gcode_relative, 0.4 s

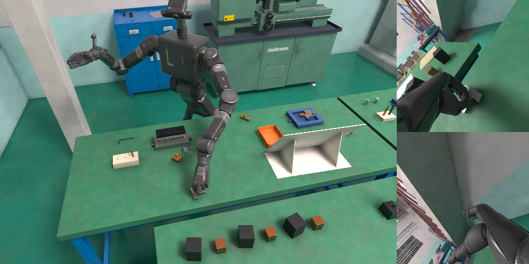R 523 -280 476, 56 82 13, 81 -57 11, 96, tips 15 -12 123, 21 106 124, 4 106 125, -13 107 122, -28 104 102. L 620 518 38, 0 0 -100, -94 -35 0, 4, tips 15 -37 125, 24 -55 125, 6 -58 126, -9 -40 59, -20 -38 54. Base. Camera 1266 973 1081, -63 -43 -65, -55 83 -2

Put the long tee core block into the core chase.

T1 G91 G1 X-0.2 Y0.6 Z0.2
T2 G91 G1 X-1.0 Y0.1 Z52.7 A0.0 B0.0 C0.0 S0.0
